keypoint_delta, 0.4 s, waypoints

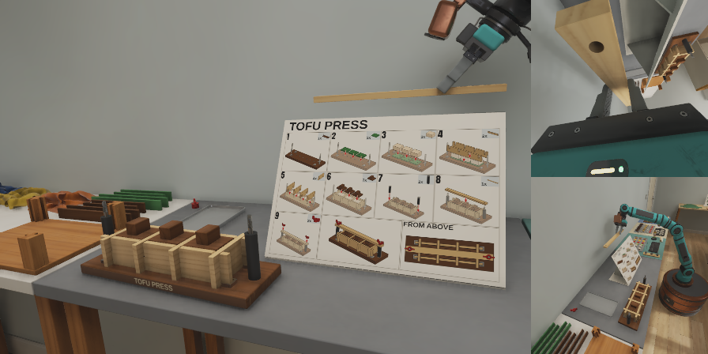R 363 19 817, -60 75 27, -41 0 -91, 29. Base. Camera 1185, -2 22 98, 100 7 0

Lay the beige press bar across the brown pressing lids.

R363502421496499494503499512 B500500500
